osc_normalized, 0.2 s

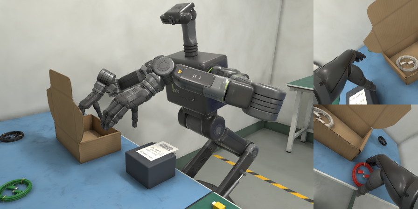R 491 -218 15, 0 0 -100, 100 2 0, 96, tips 15 -12 123, 21 105 124, 4 106 125, -13 106 122, -28 102 104. L 546 186 152, 24 -15 -96, -97 3 -25, 96, tips 15 9 124, 21 -103 125, 4 -103 125, -13 -103 122, -28 -101 104. Base. Camera 892 849 459, -57 -76 -31, -80 60 0

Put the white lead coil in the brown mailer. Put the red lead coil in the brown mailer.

[-0.001, 0.007, -0.002, 0.000, 0.000, 0.000, -0.71, 0.000, 0.048, 0.004, 0.000, -0.062, 0.004, 0.000, -0.058, 0.000, 0.000, -0.058, 0.000, 0.002, -0.023, 0.014, 0.000, 0.000, 0.000, 0.000, 0.000, 0.000, -1.00, 0.000, 0.000, 0.000, 0.000, 0.000, 0.000, 0.000, 0.000, 0.000, 0.000, 0.000, 0.000, 0.000, 0.000, 0.000, 0.000, 0.000, 0.000]
